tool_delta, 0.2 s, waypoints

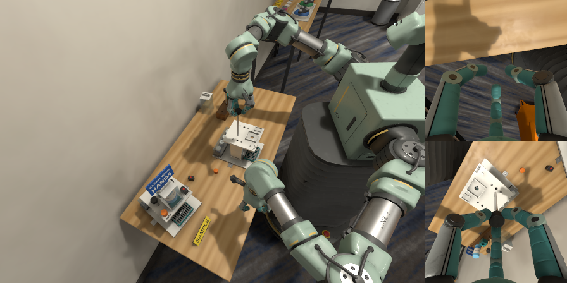R 62 546 567, 0 100 0, -96 0 28, 20, tips 0 -17 146, 16 9 146, -16 10 146. L 100 744 265, 0 100 0, 9 0 100, 34, tips 0 25 147, 22 -12 147, -22 -13 147. Base. Camera 884, -6 79 61, 100 7 0

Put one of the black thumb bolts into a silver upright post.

R502499517501500497485t500519489i475485483m525485483 L500501500500500500501t500501499i500500500m500500500 B500500500
